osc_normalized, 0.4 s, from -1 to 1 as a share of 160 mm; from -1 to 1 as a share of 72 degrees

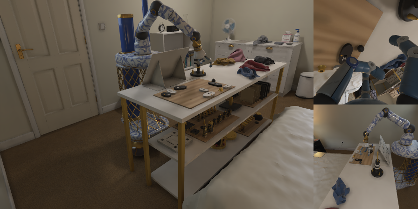R 558 191 893, 2 39 -92, 6 92 39, 83, tips 0 29 103, 52 30 147, -52 30 147. Base. Camera 1458 -1053 1249, -70 59 -40, 66 75 -5

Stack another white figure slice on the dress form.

[0.228, -0.350, -0.128, -0.011, 0.008, -0.509, -0.16, 0.000, -0.002, -0.007, 0.000, 0.000, 0.000, 0.000, 0.000, 0.000, 0.000, 0.000, 0.000]
